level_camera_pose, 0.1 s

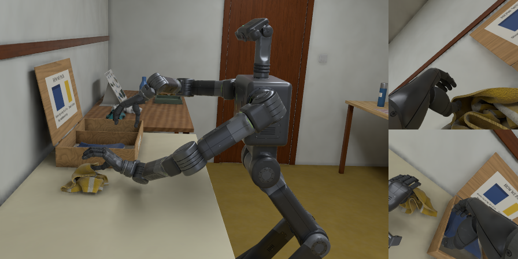R -278 400 1674, -14 99 -1, -99 -14 -7, 69, tips 15 5 124, 21 89 126, 4 89 126, -13 90 122, -28 89 109. L -397 521 1488, -95 31 -6, 31 95 1, 36, tips 15 -22 124, 21 -72 125, 4 -72 125, -12 -73 122, -28 -75 109. Base. Camera 1447, 1 24 97, 100 -5 0
R430600669486599499401486493069t500500500i500500500m500500500r500500500l500500500 L401630622405531494531595501036t500500500i500500500m500500500r500500500l500500500 B500500500

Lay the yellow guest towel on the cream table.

R430600669486599499401486493070r500499500 L401630622405531494531595501035i500501500
